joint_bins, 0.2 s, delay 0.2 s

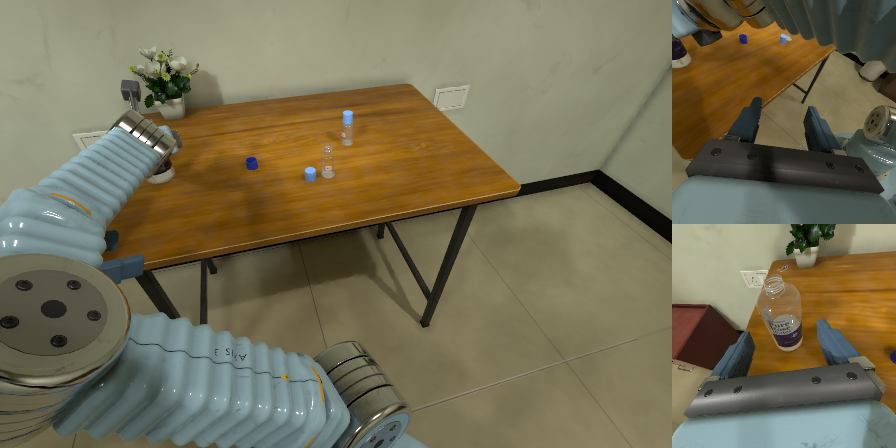R joints 121 -58 74 107 90 28 125, 619 -385 803, 76 -43 -49, -49 -87 0, 88. L joints -52 25 -24 100 62 59 78, 407 -178 818, -15 -87 -47, -99 17 0, 60. Torso joints 256. Camera 13 -71 1162, 35 -62 -71, -87 -49 0

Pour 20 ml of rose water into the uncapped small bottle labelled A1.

138 127 135 120 133 126 125 239 128 128 128 128 128 128 128 163 128
